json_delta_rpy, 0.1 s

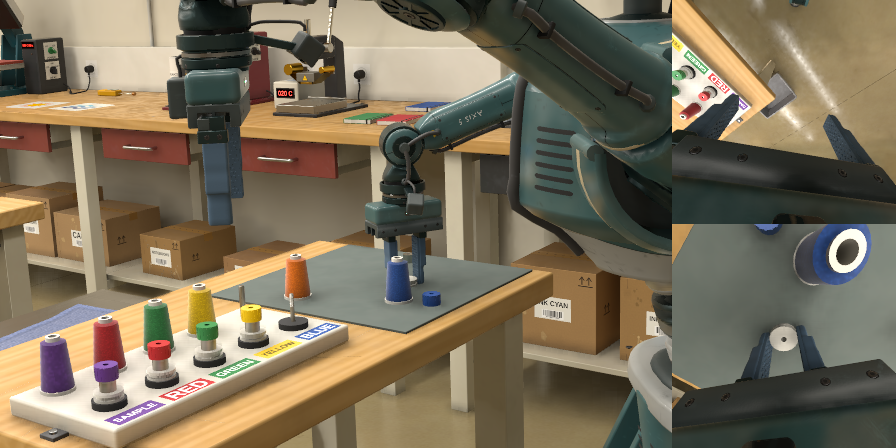R 250 -525 12, 0 1 -100, 93 38 0, 32. L 448 130 280, 0 0 -100, 0 100 0, 110. Base. Camera 339 1143 479, 1 -98 -22, -100 0 -5

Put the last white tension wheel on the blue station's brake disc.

{"right": {"position": {"x": 0.0, "y": 0.0, "z": 10.0}, "grip": 0.00}}
